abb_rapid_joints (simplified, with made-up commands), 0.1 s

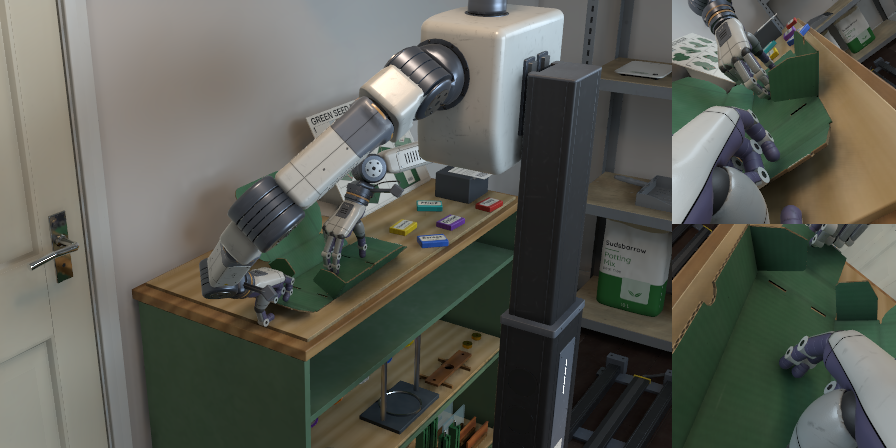R joints 28 35 -65 98 58 -52 -33, 392 -63 29, -2 -7 -100, 15 99 -7, 85, tips 15 -3 124, 24 97 125, 6 97 125, -10 40 66, -22 39 59. L joints 32 55 -77 79 143 -47 -118, 383 212 18, 1 -37 -93, -2 93 -37, 26, tips 16 -18 106, 16 -75 108, 6 -44 75, -10 -41 66, -21 -39 60. Torso joints 889. Base. Camera -677 1542 903, 53 -76 -38, -82 -57 0
T_ROB_R: MoveAbsJ [27.7,35.1,-65.2,97.8,58.4,-51.8,-32.7], v10, fine, tool0;
T_ROB_R: g_MoveTo 85.2;
T_ROB_R: Set_thumb [14.7,-3.4,124.0];
T_ROB_R: Set_index [23.8,97.0,125.3];
T_ROB_R: Set_middle [6.5,96.6,124.6];
T_ROB_R: Set_ring [-9.6,40.5,66.1];
T_ROB_R: Set_little [-21.6,39.1,59.3];
T_ROB_L: MoveAbsJ [31.6,55.0,-77.2,79.4,142.9,-46.7,-117.9], v10, fine, tool0;
T_ROB_L: g_MoveTo 26.3;
T_ROB_L: Set_thumb [16.0,-18.2,106.4];
T_ROB_L: Set_index [16.3,-74.9,107.6];
T_ROB_L: Set_middle [5.8,-44.0,74.6];
T_ROB_L: Set_ring [-9.8,-40.5,66.1];
T_ROB_L: Set_little [-21.3,-39.2,59.6];
Set_torso [889.0];
Set_base [0.0,0.0,0.0];

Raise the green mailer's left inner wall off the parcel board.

T_ROB_R: MoveAbsJ [28.4,33.5,-66.2,95.5,57.5,-53.6,-32.0], v100, fine, tool0;
T_ROB_R: g_MoveTo 94.8;
T_ROB_R: Set_thumb [14.7,-3.3,124.0];
T_ROB_R: Set_index [23.9,97.0,125.2];
T_ROB_R: Set_middle [4.9,115.3,124.1];
T_ROB_R: Set_ring [-9.7,40.8,66.2];
T_ROB_R: Set_little [-21.4,39.1,59.3];
T_ROB_L: MoveAbsJ [32.2,53.8,-77.5,81.9,141.3,-44.2,-114.8], v150, fine, tool0;
T_ROB_L: g_MoveTo 26.2;
T_ROB_L: Set_thumb [16.1,-17.9,107.2];
T_ROB_L: Set_index [16.6,-75.8,107.9];
T_ROB_L: Set_middle [5.7,-44.0,74.6];
T_ROB_L: Set_ring [-9.9,-40.4,65.3];
T_ROB_L: Set_little [-21.1,-39.2,59.7];
Set_torso [887.9];
Set_base [0.0,-0.1,0.0];
